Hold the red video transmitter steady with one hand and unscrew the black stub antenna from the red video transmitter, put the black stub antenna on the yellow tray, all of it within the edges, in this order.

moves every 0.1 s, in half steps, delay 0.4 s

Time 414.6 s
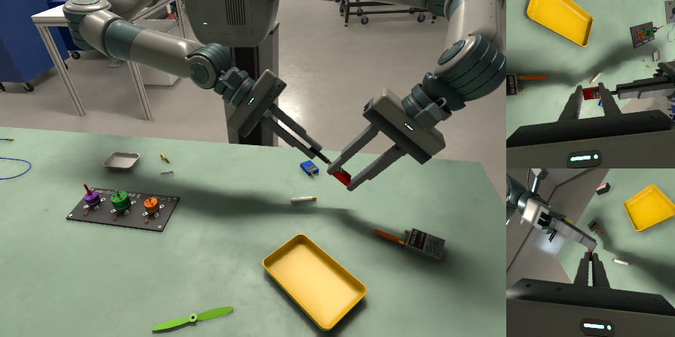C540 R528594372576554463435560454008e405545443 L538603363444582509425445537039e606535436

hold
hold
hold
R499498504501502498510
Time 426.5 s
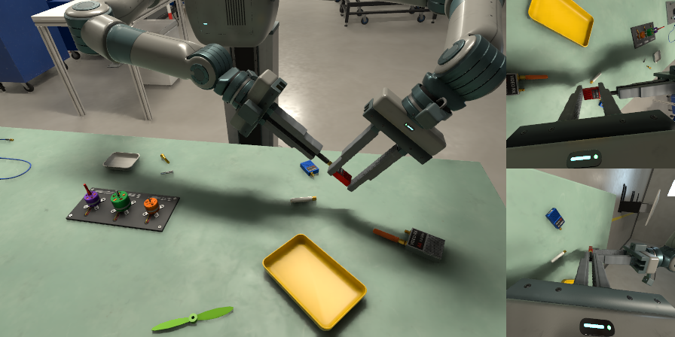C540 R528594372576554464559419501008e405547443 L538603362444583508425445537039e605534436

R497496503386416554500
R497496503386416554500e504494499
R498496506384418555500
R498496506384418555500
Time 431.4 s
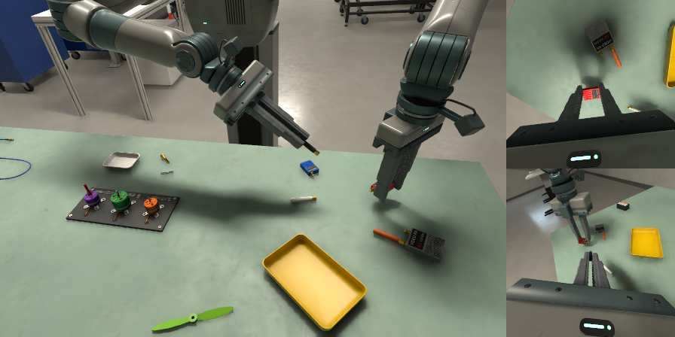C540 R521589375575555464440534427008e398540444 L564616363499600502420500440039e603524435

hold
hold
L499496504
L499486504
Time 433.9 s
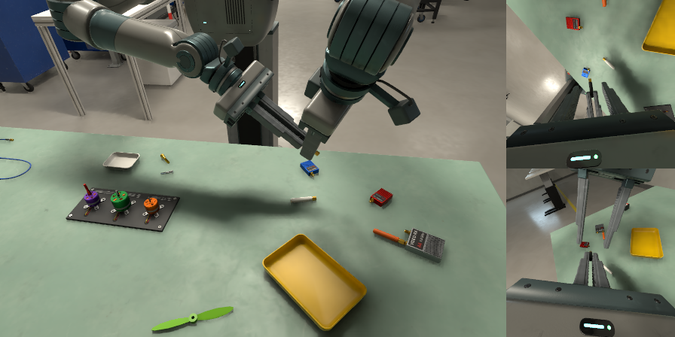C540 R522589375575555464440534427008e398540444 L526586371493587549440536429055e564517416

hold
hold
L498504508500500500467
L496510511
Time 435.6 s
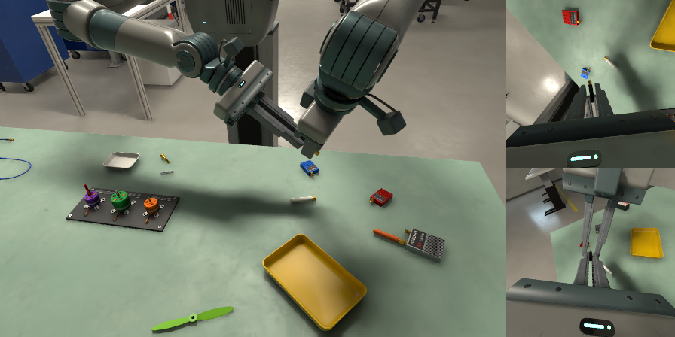C540 R522589376576555464440534427008e398540444 L525592374493587549440536428009e568519417

R499498504500500500518
hold
hold
hold
R496494505
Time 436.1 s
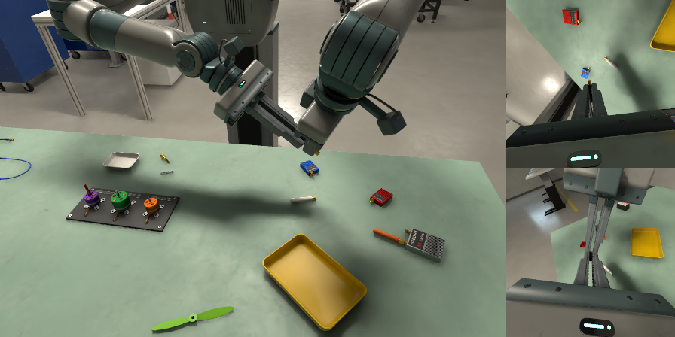C540 R521589375575555464440534427025e398540444 L525592375493587549440536429008e568519417

R489490509
R474480515 L499500497498502499500
R457468522 L497500489493506502500
R442456530 L494504473486512504500
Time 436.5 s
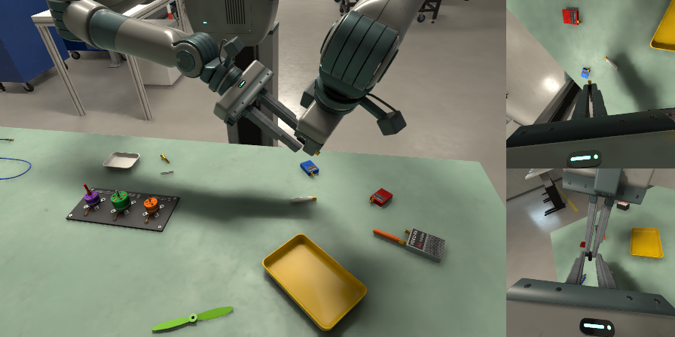C540 R521589376575555464440534427026e398540444 L525592375493587549440536429008e568519417

R430448536 L492506451479520508500
R429446538 L490512425468530509500
R434450536 L490516400459540510500
R447462529500500500500 L488518379451550509500e449510484
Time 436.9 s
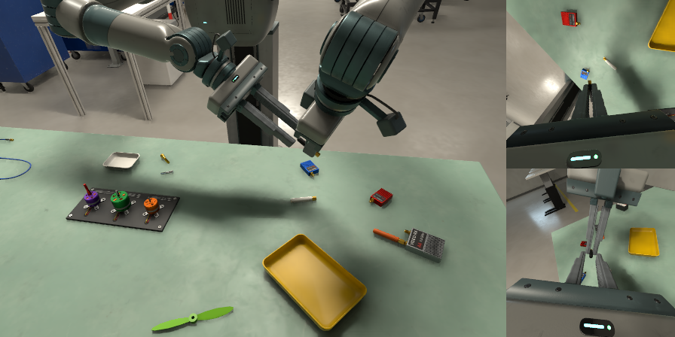C540 R516585378575555463440534427026e392537445 L525593373493588547438533429008e568519417

R461472523 L488520366447556508500e447508487
R476482515 L488518360444560505500
L487518357441560500500
L487518357442560496500
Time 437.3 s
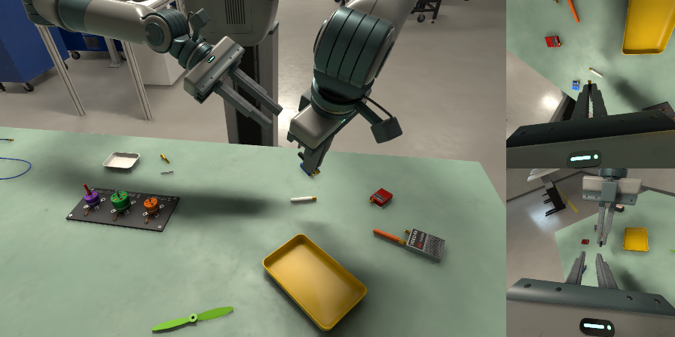C540 R506577383575555463440533427026e381531449 L523595358495595531423516438008e562520415

R498496506 L485520357442560490500
L488530374449554488500e450534486
L488544400459544489500
L493550435471530491500
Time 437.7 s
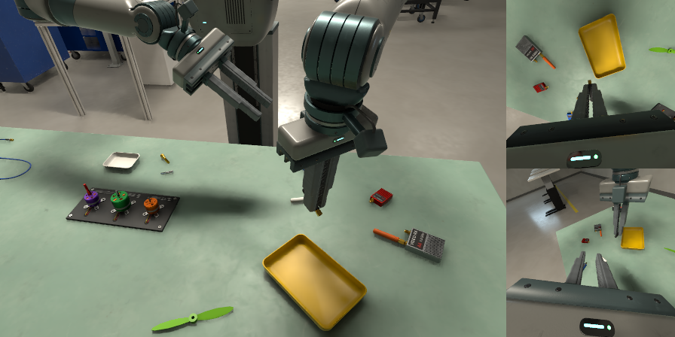C540 R503576385575555463440534427026e378530450 L521599336499600503407500464008e555522413

L496546465
L500532487
hold
L499504502
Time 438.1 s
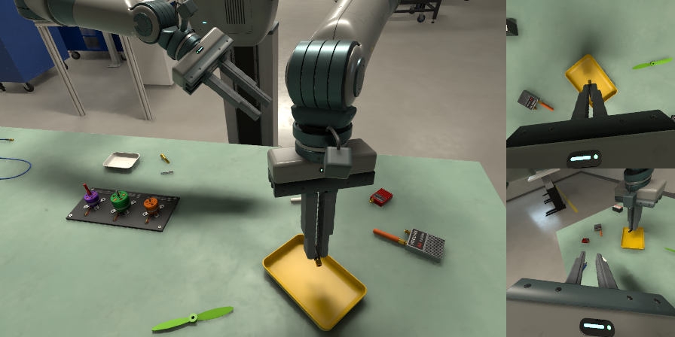C540 R502575385575555463440534427026e377530450 L519605318502598480401499489008e549527411

hold
hold
hold
hold
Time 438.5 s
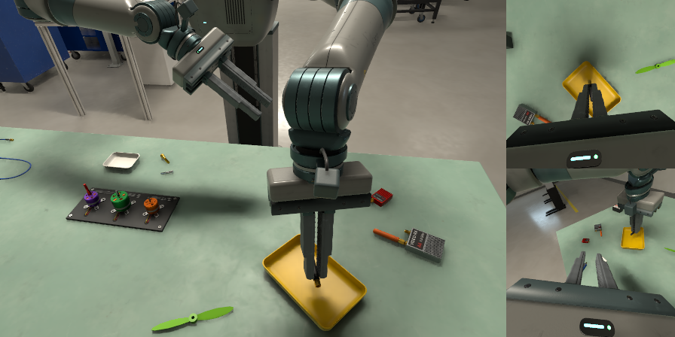C540 R503575385575555463440534427026e377530450 L519610316502597476400500493008e549530411

hold
hold
L498498506
R499500502
hold
hold
R499498504
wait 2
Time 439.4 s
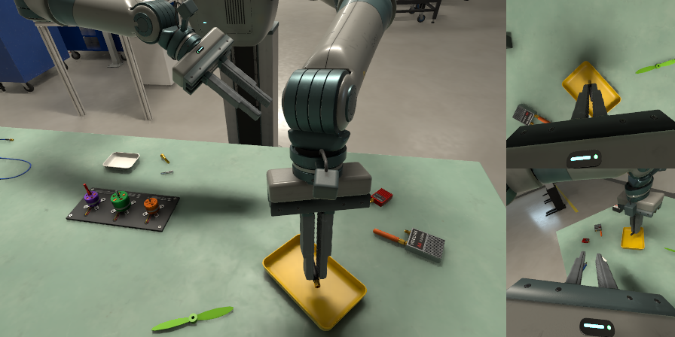C540 R503576385575555463440534427026e377530450 L519610316502597476400500492008e549530411

L501512504
L501526504
L501540504
L499542504
L499532504
L499522504
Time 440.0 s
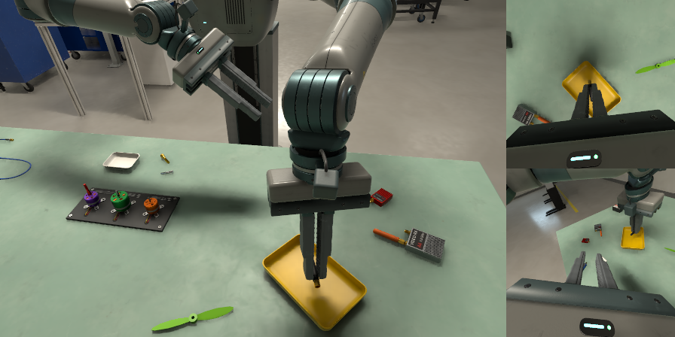C540 R503576385575555463440534427026e377530450 L519611316502597476400500492008e549531411

hold
hold
hold
hold
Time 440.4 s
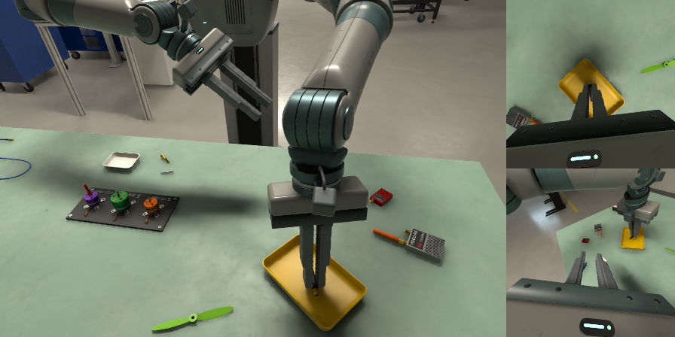C540 R503576385575555463440534427026e377530450 L519617316502597476400500492008e548535411

L499496504500500500516
hold
hold
hold
L498490506
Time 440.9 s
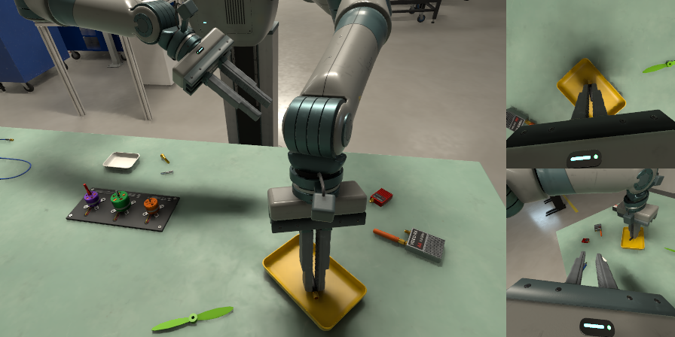C540 R503576385575555463440534427026e377530450 L519619316502597476400500492008e548535411

L499480508
L498456512
L499430516
L498410518
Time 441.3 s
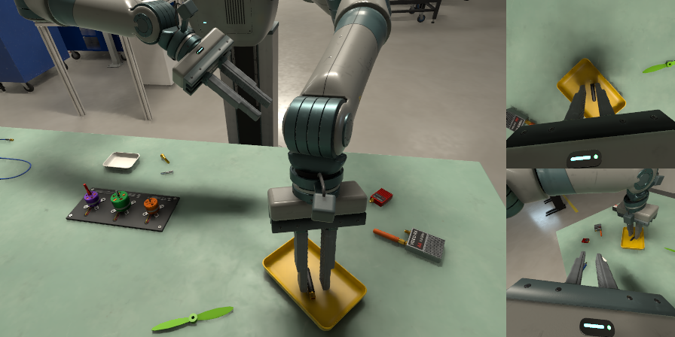C540 R503576385575555463440534427026e377530450 L519619316502597477400500492024e548535411

L498400518
L499410516e508452509
L498428512
L497452510500500500500
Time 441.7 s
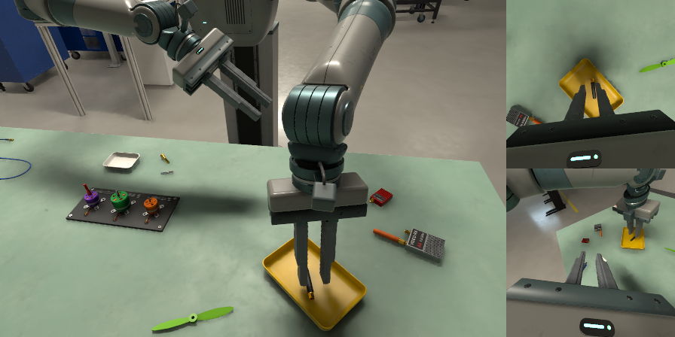C540 R503576385575555463440534427026e377530450 L519612317502597476400500492024e552529412

L498474506
hold
hold
hold
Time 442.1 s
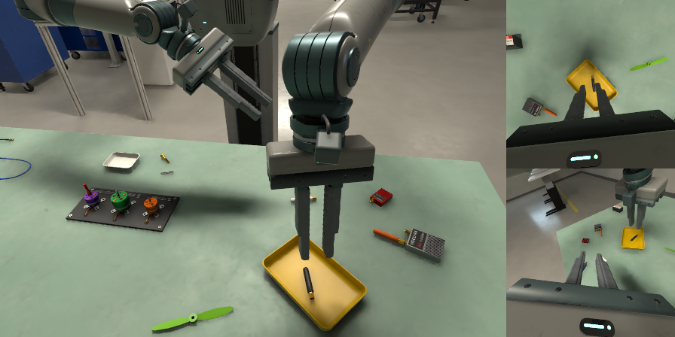C540 R503576385575555463440534427026e377530450 L519598319502597476400500492024e554522413

hold
hold
hold
hold
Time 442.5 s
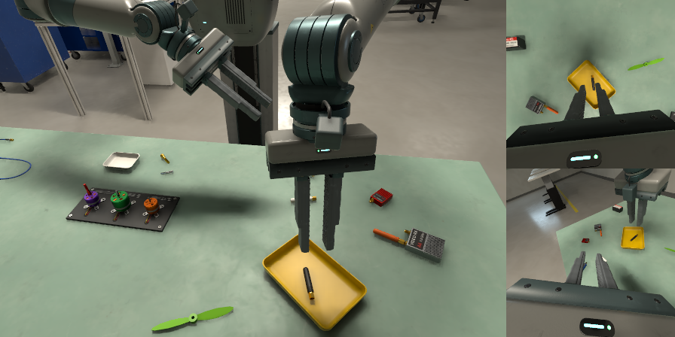C540 R503576385575555463440534427026e377530450 L519597319502597476400500492024e554521413

hold
hold
hold
hold
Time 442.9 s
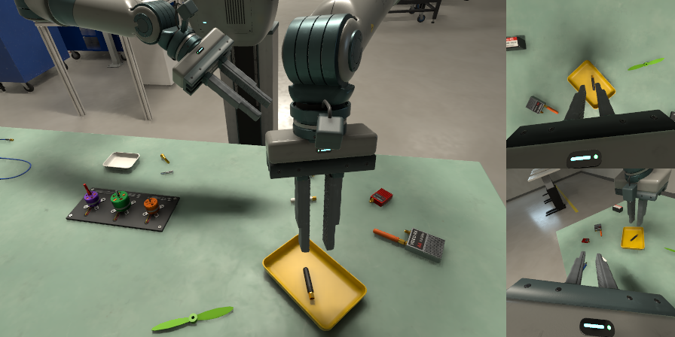C540 R503576385575555463440534427026e377530450 L519597319502597476400500492024e554521413

hold
hold
hold
hold
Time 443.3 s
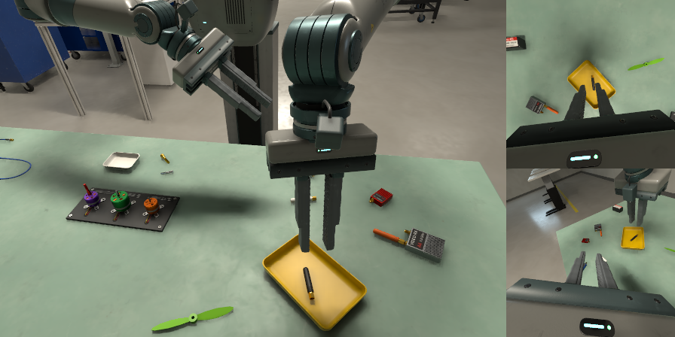C540 R503576385575555463440534427026e377530450 L519597319502597476400500492024e554521413

done
